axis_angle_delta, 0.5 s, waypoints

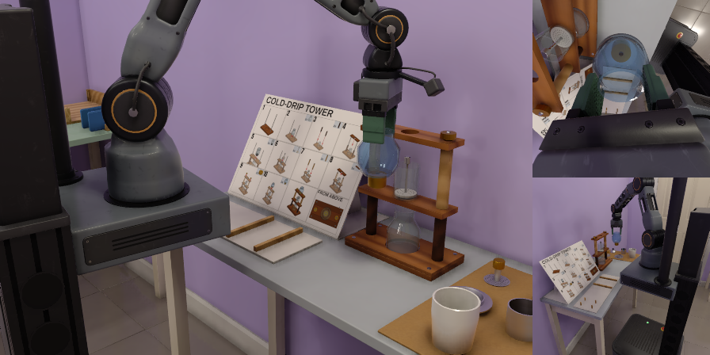R 442 -206 307, 0 0 -100, -86 -51 0, 55. Base. Camera -277 -985 588, 49 81 -33, 85 -52 -2

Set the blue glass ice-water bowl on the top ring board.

position: 8.7 3.4 10.6; rotation: 0.01 -0.01 1.00 28.8; gripper: 4.5
base: 0.0 0.0 0.0
